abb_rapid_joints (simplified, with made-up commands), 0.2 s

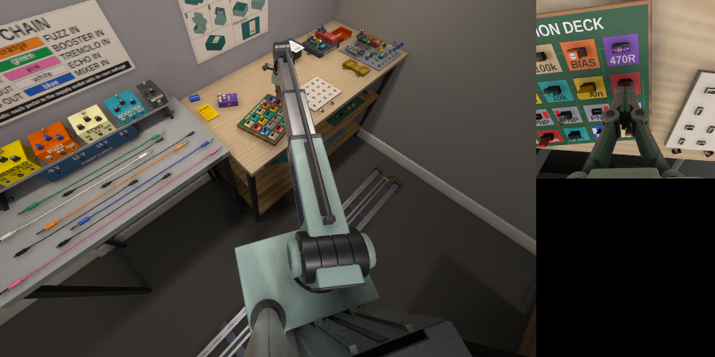R joints 10 90 190 189 0 -89 133, 877 -148 78, 1 0 -100, 60 -80 0, 0. Torso joints 687. Base. Camera 18 152 790, 47 -13 -87, -27 -96 0
MoveAbsJ [10.2,89.8,189.5,189.4,0.0,-89.4,132.7], v10, fine, tool0;
g_MoveTo 0.0;
Set_torso [687.4];
Set_base [0.0,0.0,0.0];

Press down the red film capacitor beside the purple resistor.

MoveAbsJ [10.3,89.2,190.3,190.2,0.5,-89.3,132.1], v40, fine, tool0;
Set_base [0.1,-0.2,0.0];
